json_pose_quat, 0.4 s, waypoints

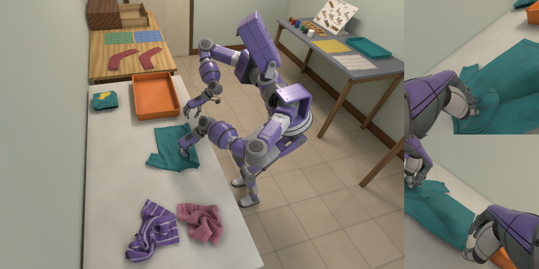R 469 -116 83, 17 0 -98, 98 0 17, 31, tips 15 24 124, 21 70 125, 4 70 125, -12 71 121. L 562 112 49, 0 0 -100, -100 0 0, 0, tips 17 -37 125, 22 -51 126, 5 -48 126, -12 -48 122. Base. Camera 763 932 1034, -23 -66 -71, -96 28 5
{"right": {"position": [0.469, -0.116, 0.083], "rotation": [0.061, 0.704, 0.705, 0.063], "gripper": 0.031, "thumb": [0.015, 0.024, 0.124], "index": [0.021, 0.070, 0.125], "middle": [0.004, 0.070, 0.125], "ring": [-0.012, 0.071, 0.121]}, "left": {"position": [0.562, 0.112, 0.049], "rotation": [0.001, 0.708, -0.706, 0.002], "gripper": 0.000, "thumb": [0.017, -0.037, 0.125], "index": [0.022, -0.051, 0.126], "middle": [0.005, -0.048, 0.126], "ring": [-0.012, -0.048, 0.122]}, "base": [0.000, 0.000, 0.000]}

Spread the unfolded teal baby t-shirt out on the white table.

{"right": {"index": [0.021, 0.071, 0.125], "ring": [-0.012, 0.070, 0.121]}, "left": {"position": [0.569, 0.112, 0.041], "rotation": [-0.001, 0.708, -0.707, 0.004], "thumb": [0.019, -0.075, 0.107], "index": [0.018, -0.028, 0.115], "middle": [0.005, -0.037, 0.120], "ring": [-0.012, -0.047, 0.122]}}
